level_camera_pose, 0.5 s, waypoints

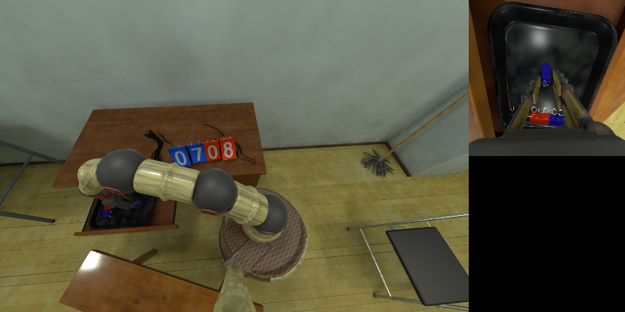R -582 901 220, 0 100 0, 23 0 -97, 29. Base. Camera 937, 1 86 51, 100 -1 0
R355725305500600500523500403029 B500500500

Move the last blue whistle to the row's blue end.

R355726305500600500523500403015
